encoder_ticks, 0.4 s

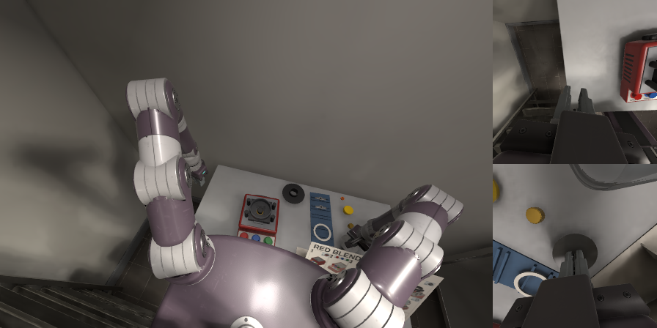R joints 35 85 -3 96 55 1 -51, 360 -397 35, 2 0 -100, -63 -77 -1, 7. L joints 26 43 3 121 -1 13 -40, 368 340 251, 0 0 -100, -24 -97 0, 17. Torso joints 906. Base. Camera 14 20 972, 57 16 -81, 28 -96 0
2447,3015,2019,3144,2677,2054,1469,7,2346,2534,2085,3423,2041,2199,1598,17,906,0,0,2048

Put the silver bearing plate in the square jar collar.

2442,2971,2000,3208,2664,2053,1474,0,2347,2534,2085,3423,2042,2199,1596,17,906,0,0,2048
